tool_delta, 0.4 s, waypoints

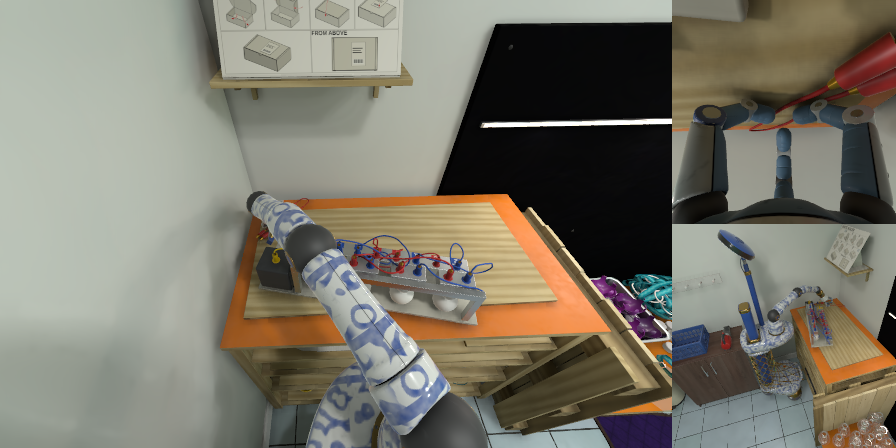R -203 715 713, 5 82 56, -83 -28 49, 22, tips 0 -19 132, 16 10 132, -16 9 132. Base. Head -3 46. Camera 1597, 0 72 70, 100 0 0

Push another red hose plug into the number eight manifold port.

R500500501500500500499i500499501m500500500 B500500500 E500501
